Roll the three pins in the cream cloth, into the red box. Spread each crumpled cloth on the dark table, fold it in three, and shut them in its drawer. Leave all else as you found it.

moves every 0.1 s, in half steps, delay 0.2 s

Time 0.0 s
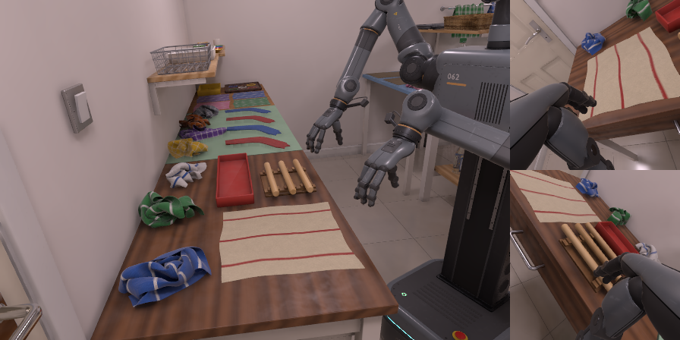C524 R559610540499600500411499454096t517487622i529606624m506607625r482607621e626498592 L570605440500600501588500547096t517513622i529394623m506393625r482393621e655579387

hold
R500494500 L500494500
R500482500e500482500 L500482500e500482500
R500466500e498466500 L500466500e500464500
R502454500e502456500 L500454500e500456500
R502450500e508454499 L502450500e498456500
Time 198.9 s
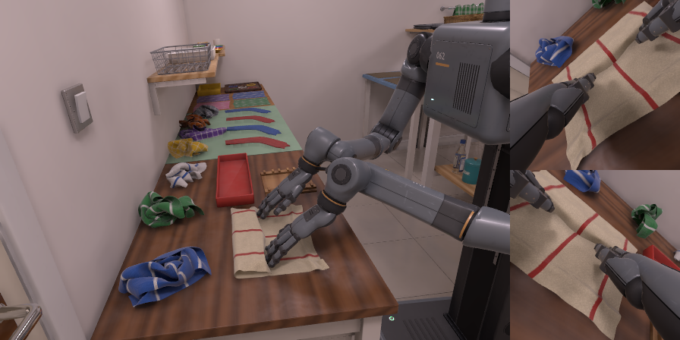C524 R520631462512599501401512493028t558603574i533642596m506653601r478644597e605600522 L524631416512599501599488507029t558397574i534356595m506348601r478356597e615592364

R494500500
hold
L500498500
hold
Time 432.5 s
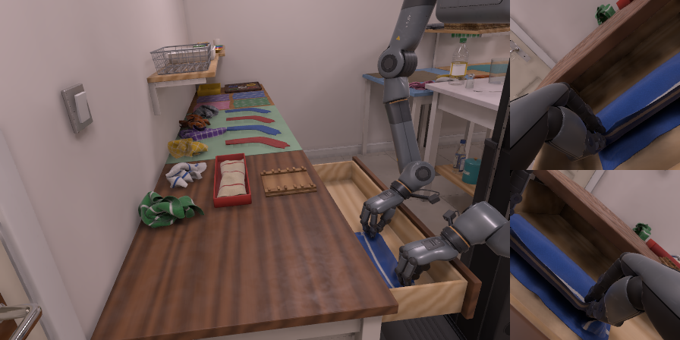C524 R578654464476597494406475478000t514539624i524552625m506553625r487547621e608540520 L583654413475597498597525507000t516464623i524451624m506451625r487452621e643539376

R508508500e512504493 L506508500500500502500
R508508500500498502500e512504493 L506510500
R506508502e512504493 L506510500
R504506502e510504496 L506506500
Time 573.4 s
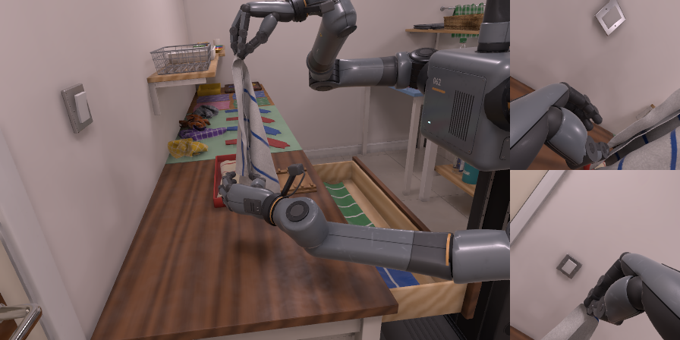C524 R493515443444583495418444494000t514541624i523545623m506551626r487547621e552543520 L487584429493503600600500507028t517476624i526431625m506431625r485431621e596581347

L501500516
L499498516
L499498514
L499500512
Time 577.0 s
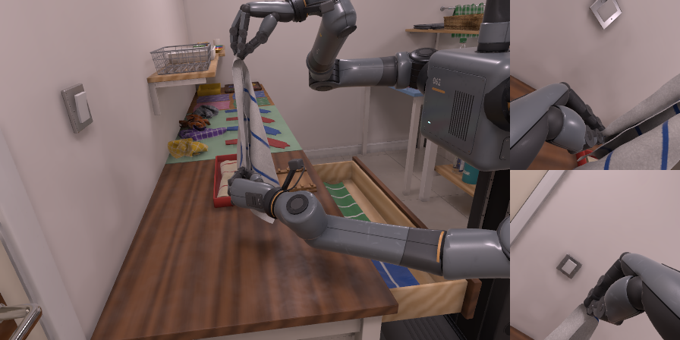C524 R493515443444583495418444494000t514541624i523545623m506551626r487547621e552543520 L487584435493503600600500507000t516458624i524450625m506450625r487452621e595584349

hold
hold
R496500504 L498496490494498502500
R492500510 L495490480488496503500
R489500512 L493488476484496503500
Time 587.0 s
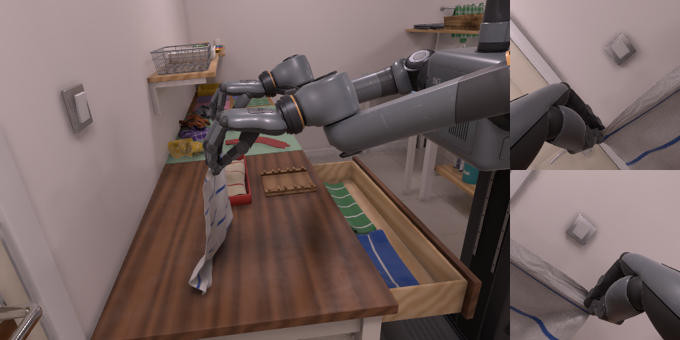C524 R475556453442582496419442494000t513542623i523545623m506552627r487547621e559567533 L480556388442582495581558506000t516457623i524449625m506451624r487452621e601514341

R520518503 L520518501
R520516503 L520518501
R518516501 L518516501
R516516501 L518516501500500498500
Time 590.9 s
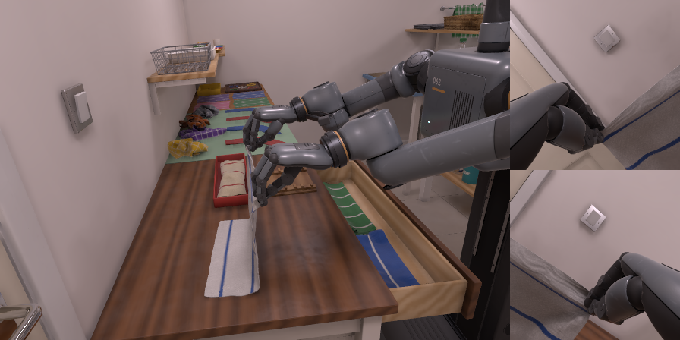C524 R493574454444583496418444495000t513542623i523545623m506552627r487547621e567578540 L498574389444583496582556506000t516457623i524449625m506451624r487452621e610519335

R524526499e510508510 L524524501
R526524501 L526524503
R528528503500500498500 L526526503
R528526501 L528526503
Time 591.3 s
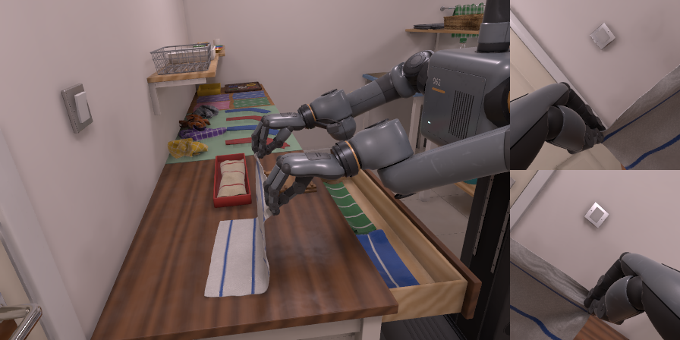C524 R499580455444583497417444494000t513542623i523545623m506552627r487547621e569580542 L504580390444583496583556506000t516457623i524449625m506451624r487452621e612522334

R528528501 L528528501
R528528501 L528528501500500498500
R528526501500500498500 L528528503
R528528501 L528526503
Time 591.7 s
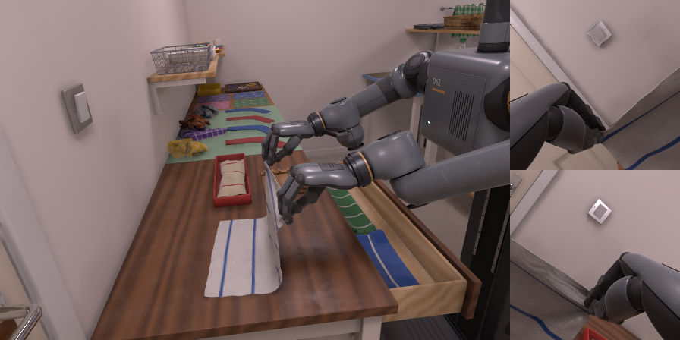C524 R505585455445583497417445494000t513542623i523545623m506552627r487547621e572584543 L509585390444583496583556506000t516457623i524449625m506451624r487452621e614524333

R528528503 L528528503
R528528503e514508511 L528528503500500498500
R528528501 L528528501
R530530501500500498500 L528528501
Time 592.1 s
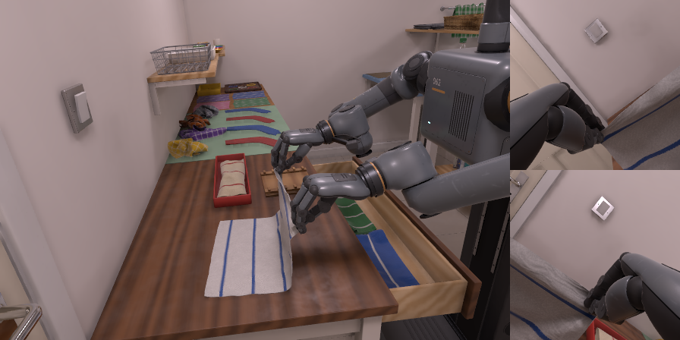C524 R511592456445584497417445494000t513543623i523545623m506552627r487547621e576587545 L516592391445584496583555506000t516457623i524449625m506451624r487452621e615526332

R530530501 L528528501
R528528503 L528528501
R528528503500500498500 L528528503500500498500
R528528501 L528528503
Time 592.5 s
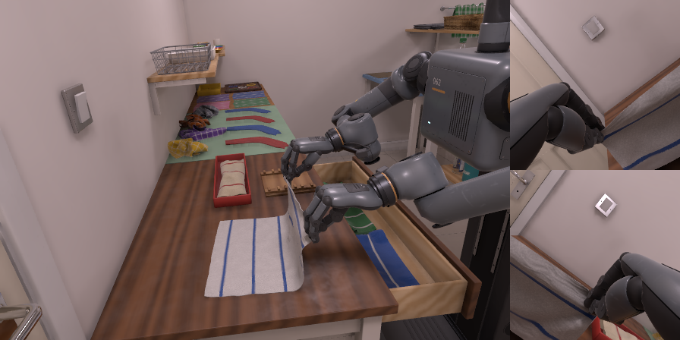C524 R518598456446584497416446494000t513543623i523545623m506552627r487547621e579589547 L522598391446584496584554506000t516457623i524449625m506451624r487452621e616527332

R528528501 L528528503500500498500
R528528501500500498500 L528526501e506516496
R528528503e512504509 L528528501e506518496
R526526503 L528528501500500498500
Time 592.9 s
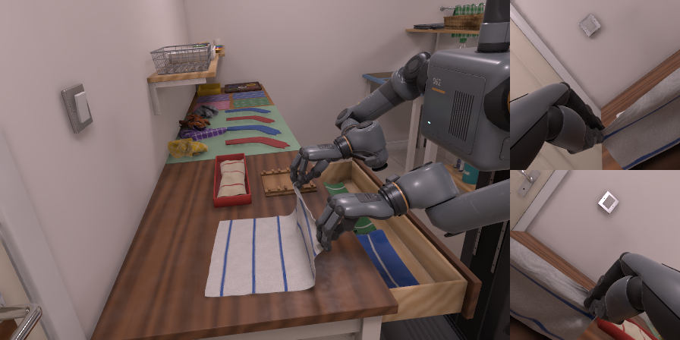C524 R523604456447584497416446494000t513543623i523545623m506552627r487547621e583592548 L528604392447584496584554506000t516457623i524449625m506451624r487452621e616529331

R526526503500500498500 L526526503
R526526501 L524524503500500498500
R524526501500500498500 L524526501
R524526501 L524526501
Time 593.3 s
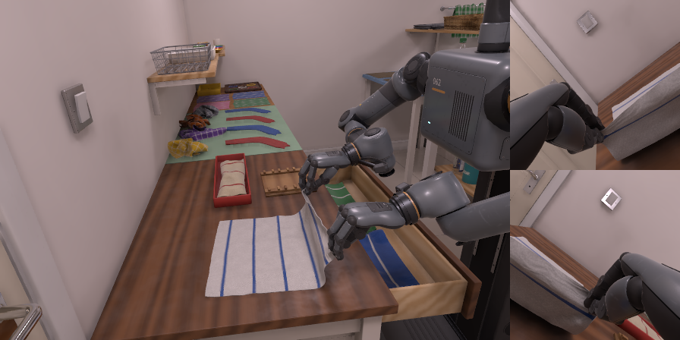C524 R530610457448585497415448494000t513543623i523545623m506552627r487547621e586594549 L534610392447585496585553506000t516457623i524449625m506451624r487452621e617532330

R524524501500500498500 L524524501500500498500
R524524503 L524522501
R524522503 L522522503
R522522503500500498500 L522522503500500498500
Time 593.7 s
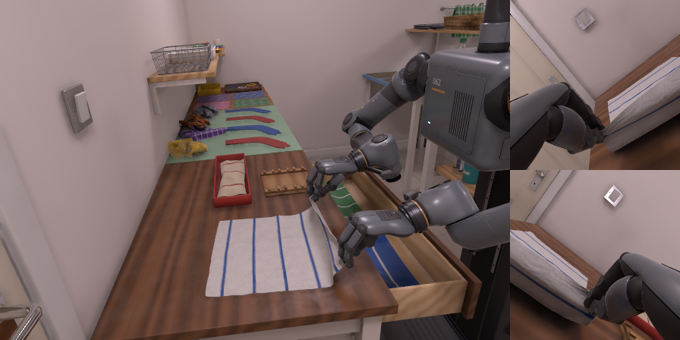C524 R534615457448586497415448494000t513543623i523545623m506552627r487547621e589596550 L539615393448585496585552506000t516457623i524449625m506451624r487452621e616534330

R520522501 L520520501
R520520501e506502502 L520520501500500498500
R518518501500500498500 L518520501
R518518501 L518518501498500498500
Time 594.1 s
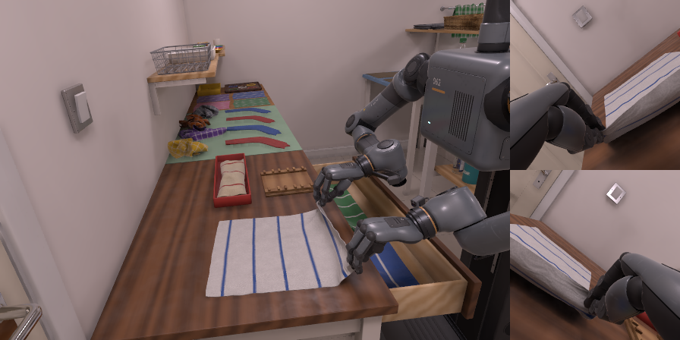C524 R540621457449586497414449494000t513543623i523545623m506552627r487547621e592598551 L544620393449586497586551506000t516457623i524449625m506451624r487452621e615537330

R516518501 L516516501e504512496
R516514503 L514514501e506514496
R510508500 L510510500
hold
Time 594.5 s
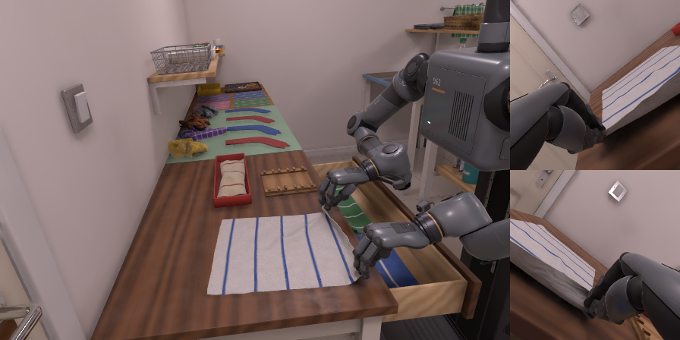C524 R543624458450587497414450494000t513543623i523545623m506552627r487547621e594599551 L548624393450587496586550506000t516457623i524449625m506451624r487452621e615539330

hold
hold
hold
hold
hold
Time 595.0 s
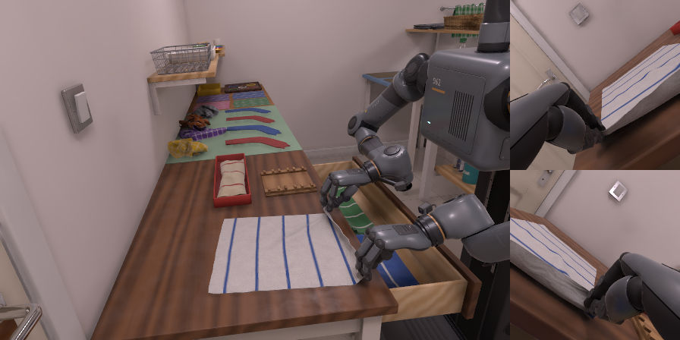C524 R544625458450587497414450494000t513543623i523545623m506552627r487547621e594599551 L549625393450587496586550506000t516457623i524449625m506451624r487452621e615541330

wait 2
R500502502 L500500500
hold
Re500488500 Le494496502
Re502484500 Le490494502
Re504482500 L500502500e488494501
Re504484500 Le488496503
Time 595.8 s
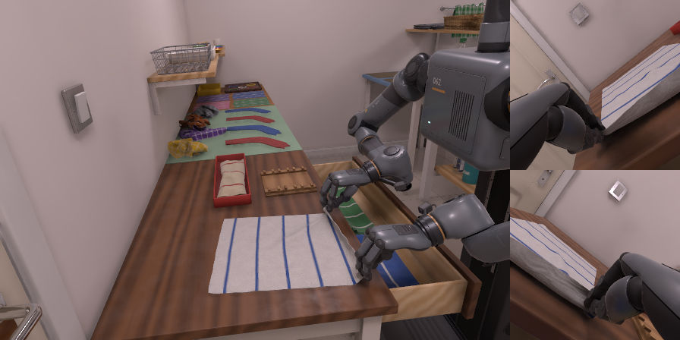C524 R544625458450587497414450494000t513543623i523545623m506552627r487547621e595598551 L549625393450587496586550506000t516457623i524449625m506451624r487452621e614540330

Re504480498 Le486492503
Re504478498 Le484492503
Re504476498 Le484490505
Re504474498 Le484490505
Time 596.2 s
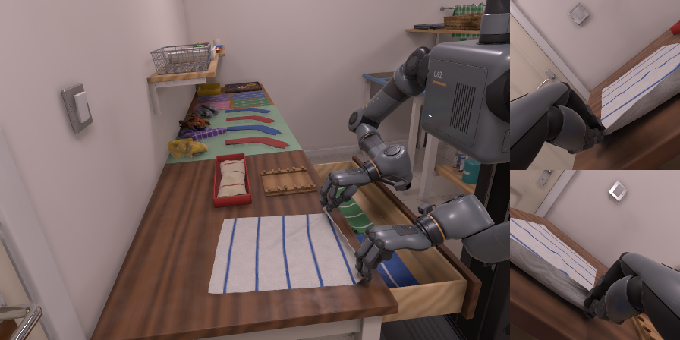C524 R544625458450587497414450494000t513543623i523545623m506552627r487547621e595594551 L549625393450587496586550506000t516457623i524449625m506451624r487452621e612539330

R500502500e506470498 Le482490505
Re506468496 Le482488507
Re504468496 Le482488507
R502500500e504468496 L502502500e482488509
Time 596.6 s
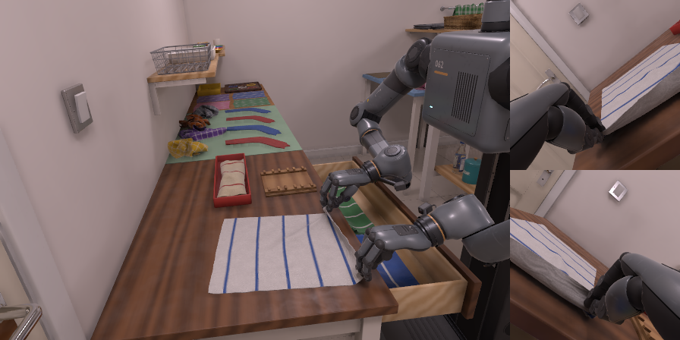C524 R544625458450587497414450494000t513543623i523545623m506552627r487547621e596588551 L549625393450587496586550506000t516457623i524449625m506451624r487452621e608537331

Re506468494 Le484488509
Re506466494 Le486488509
Re504466492 Le486488509
Re504466492 Le485486511
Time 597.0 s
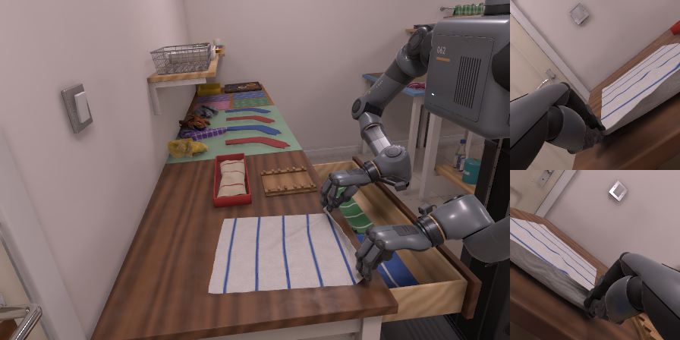C524 R544625458450587497414450494000t513543623i523545623m506552627r487547621e597581549 L549625393450586496586550506000t516457623i524449625m506451624r487452621e604535333

Re504466492 Le487486511
R500500498e504466490 Le489486512
R500500498500498498500e502466490 Le491486512
R502500500e502466490 Le491486512
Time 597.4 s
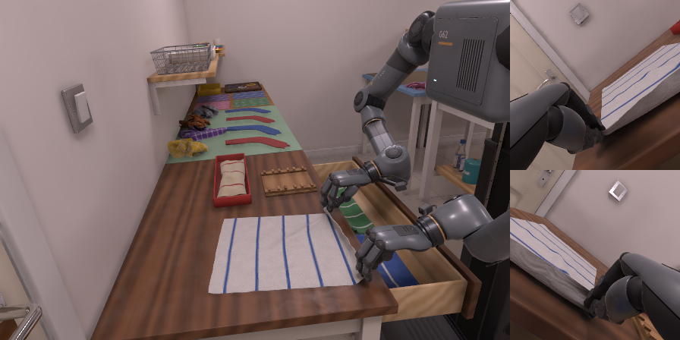C524 R544625458450587497414450494000t513543623i523545623m506552627r487547621e598574548 L549625393450586496586550506000t516457623i524449625m506451624r487452621e601532336

Re505468488 Le491486514
Re505468486 Le493486514
Re503468486 Le493486514
Re503468486 Le495486514
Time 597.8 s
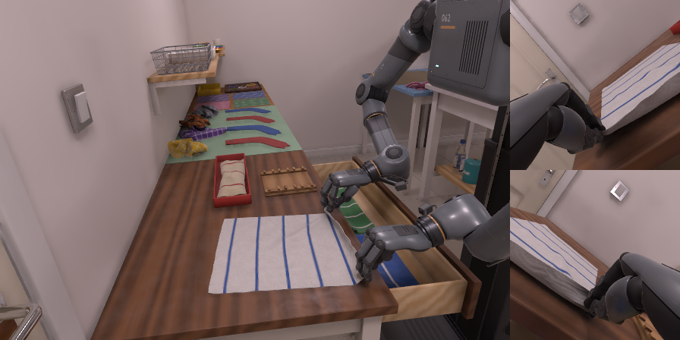C524 R544625458451587497413450493000t513543623i523545623m506553627r487547621e599567545 L549626393450586496586550506000t516457623i524449625m506451624r487452621e599530339

Re503468484 Le495486514
Re503468482 Le495486516
Re503468482 L502500498e497486516
Re503468482 Le497486516
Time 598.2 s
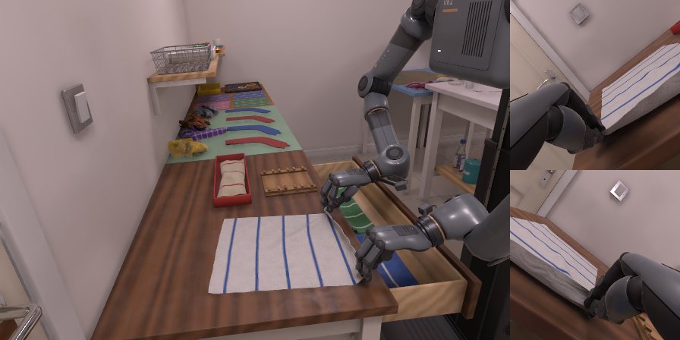C524 R544625458450587497413450493000t513543623i523545623m506553627r487547621e600560542 L548625393450586496586550506000t516457623i524449625m506451624r487452621e598527342

Re501468480 Le497486518
Re501468480 Le499486518
R500498500e503474482 Le499488516
Re503478486 Le499490512
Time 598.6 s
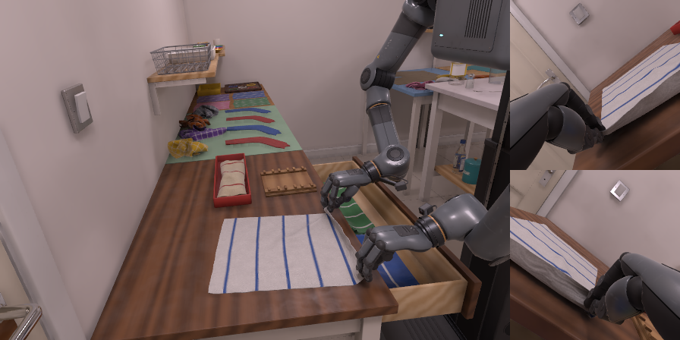C524 R544626458450587497413450493000t513543623i523545623m506553627r487547621e600553538 L549625393450586496586550506000t516457623i524449625m506451624r487452621e597524346

Re501482488 Le502490510
Re501484488 Le502490508
Re502486490 L500498500e500492508
L500498500e500492506
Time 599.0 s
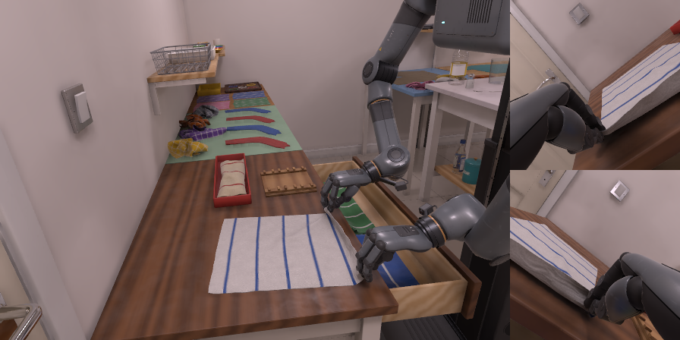C524 R544625458450587497413450493000t513543623i523545623m506553627r487547621e601548535 L549625393450586496586550506000t516457623i524449625m506451624r487452621e597522349

R500498500 Le502494504
hold
hold
hold
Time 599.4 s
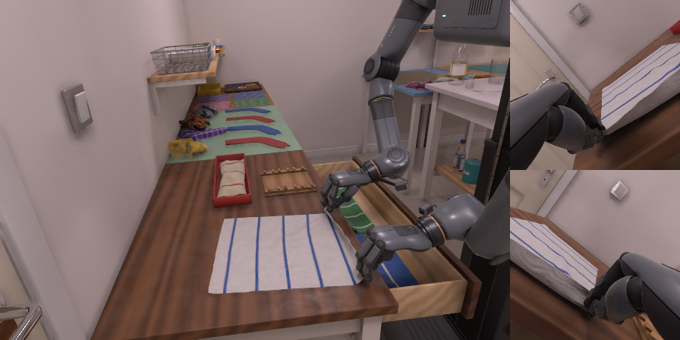C524 R544625458450587497413450493000t513543623i523545623m506553627r487547621e601545533 L549625393450587496586550506000t516457623i524449625m506451624r487452621e597521351

hold
L500498500
hold
R502500500t507526488i499488494m500487493r500501500 Lt505474487i499517492m500507496r500499500
R504498500t506513494i500499499m500497496r499508501 L504498500500500498500t503487494i500506497m500498499r499492501
R506498502500500498500t504491500i501515502m500511497r498520502 L506498500t501509499i501490500m500482503r498482501e510496492
R506498502t502481501i502526503m500518498r498520500 L506498500500500498500t501520501i502483500m500480501r498479500e516498491
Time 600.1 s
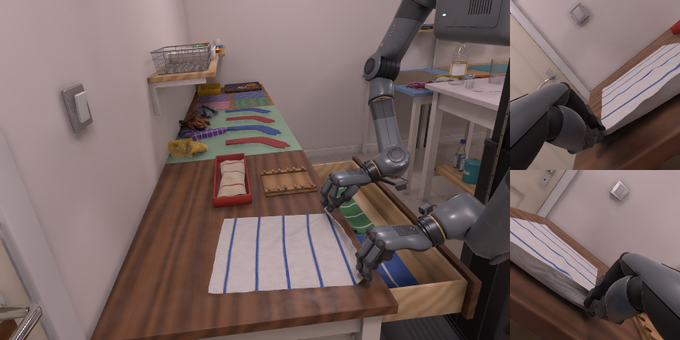C524 R544625458450587497413450493000t513543623i523545623m506553627r487547621e601545533 L549625393450587496586550506000t516457623i524449625m506451624r487452621e597521351

R506498502500500498500t502476501i502522501m500517499r499513499 L506498498500500498500t501523501i502480499m500484500e514498491
R506498500500500498500t502485501i501515500r499507499 L506498500500500496500m500489499r499492499e508496492
R506498502t502494500i500505499m500503500 L506498500t500506500i501495500m500495500
R506498502500502498500t501500500i500501500 L506498500500500498500t500501500m500498500
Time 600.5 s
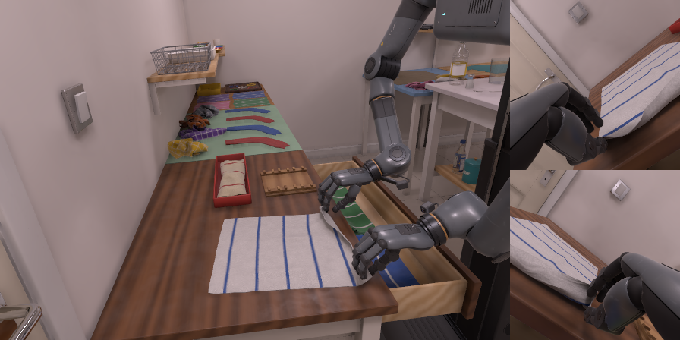C524 R545625458452587497413451493025t515527624i525567626m506569625r486568621e602544534 L550625393452587496587549506023t517473623i525433625m506433625r485431622e600521349

R506500502m500499500r500501500 L506498500
R506500500500500498500 L506498500500500498500t500499500i500501500
R506498500500500496500 L508500498500500496500
R506498502 L506498498
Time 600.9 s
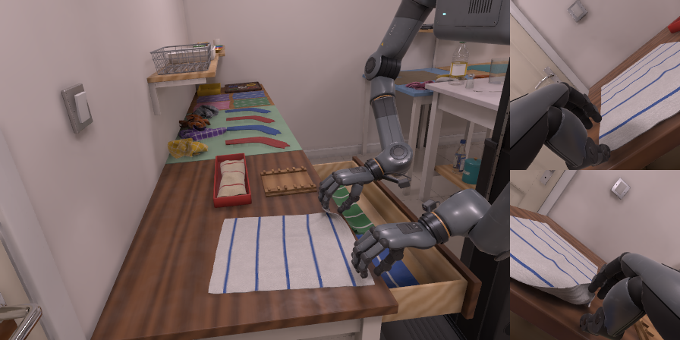C524 R546625458453588497412453494034t517522624i526572625m506572625r485571621e602544534 L551625393453588496588547506035t517479623i526428625m506428624r485428621e601520348

R506498500 L504498500
hold
L502500500
hold
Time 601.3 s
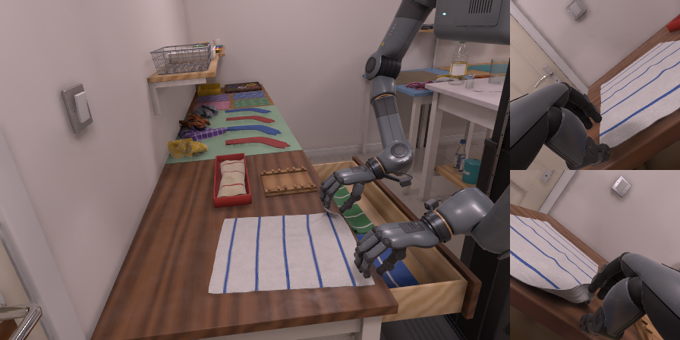C524 R548625459454589497411454494033t517522623i526572625m506572625r485572621e603544535 L552624393455589496589546506033t517478623i526428625m506428624r485428621e601519348

hold
R508498502500500496500 L510498500502500496500
R518496505500498492500 L520496499502500492500
R522492507498498490500 L524494499500500490500
R522490507501500488500 L522490501501500488500
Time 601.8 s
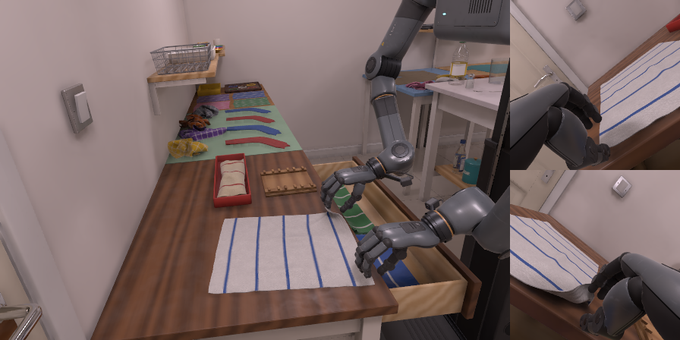C524 R549625459455589497411455494033t517522624i526572625m506572625r485572621e603544536 L553624393456590497589545507033t517478623i526428625m506428624r485428621e601519347

R518486503501500486500 L518486499501500488500e515480479
R514480503501500486500 L514482501503500486500e517478477
R512472501501500486500 L512474501503500486500
R510466500503500486500e493488520 L508466500501500488500
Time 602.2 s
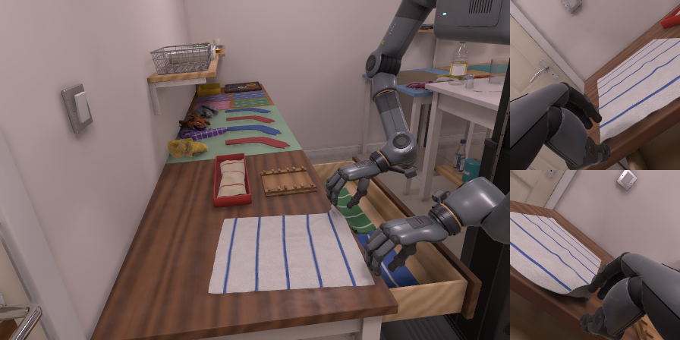C524 R553623460463593497407463493033t517522624i526572625m506572625r485572621e605543540 L558622393463593497593537507033t517478623i526428625m506428624r485428621e603516344

R504466500501500488500e489486518 L504466500501500488500
R498468502500500490500 L498466500501500488500
R492470502500500490500 L494468500500500490500
R490470500500500490500 L490470500500500490500
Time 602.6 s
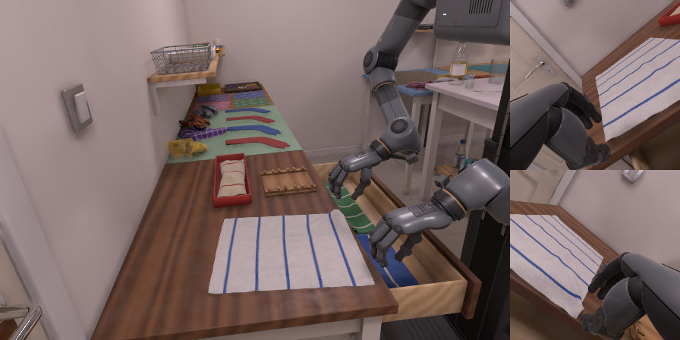C524 R556616460473596497404473493033t517522624i526572625m506572625r485572621e603540545 L561616393473596498596527507033t517478623i526428625m506428624r485428621e605509339

R486472497502500492500 L488474499500500492500
R484476499502500494500 L486476499500500494500
R484478499500500494500 L484478499500500494500
R486482499 L484482499
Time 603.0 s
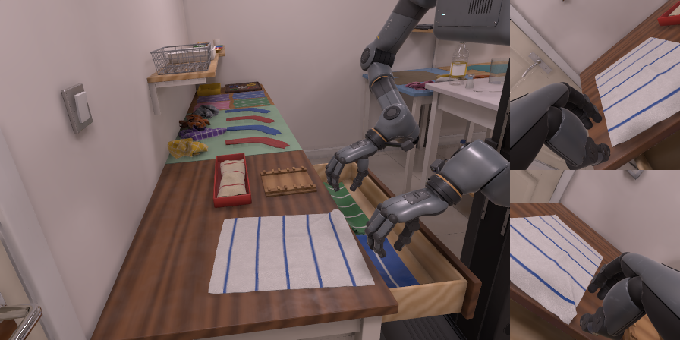C524 R554610460480598498402480493033t517522624i526572625m506572625r485572621e602538547 L559610393480598499598520507033t517478623i526428625m506428624r485428621e605502336

R492488498500500498500 L490488500500500498500
R496496500
hold
L500500500
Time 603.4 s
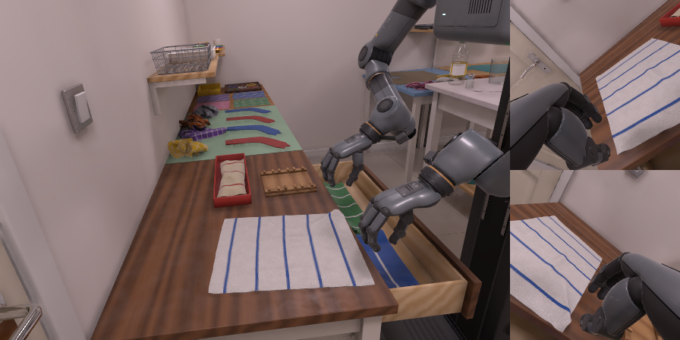C524 R552606460483599498402483492033t517522624i526572625m506572625r485572621e600537548 L556606393483599499598517507033t517478623i526428625m506428624r485428621e605498335

L498500500
R492502500500502498500 L488502499500502498500
R484502497500504496500 L478504501500502496500
R478504497500504496500 L472506501500502494500e480494507
R476506497500502496500 L468508501500504494500
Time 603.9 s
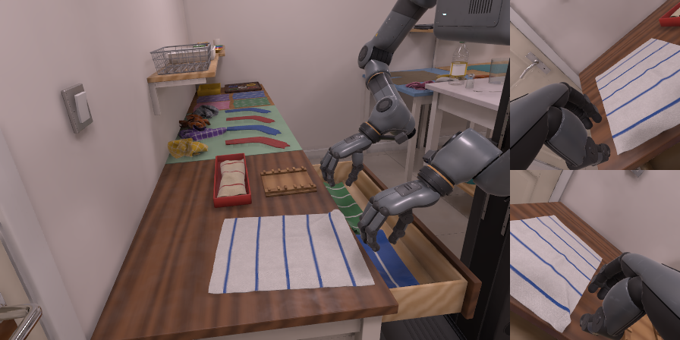C524 R551606460483599499402483493033t517522624i526572625m506572625r485572621e600537547 L556606393483599499598517507033t517478623i526428625m506428624r485428621e604498335

R474508497500502494500e482498489 L466510500500504494500
R474510497500504494500e483498487 L466510500500504494500
R474510497500504494500 L462510500500504496500
R474512495500504494500 L462512500500504494500
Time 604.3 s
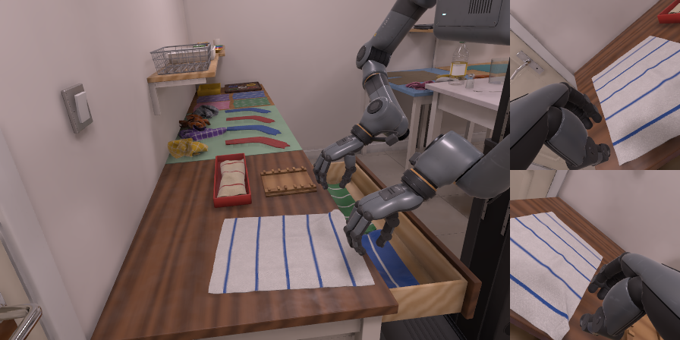C524 R546608459487599499401487495033t517522624i526572625m506572625r485572621e597537545 L549608393488599500599512504033t517478623i526428625m506428624r485428621e600498337

R472514497500504494500 L462514500500504494500
R470514497500504494500 L460514500500504494500
R468514495500504494500 L462516500500504494500
R470516495500504494500 L460518500500504494500e473506519
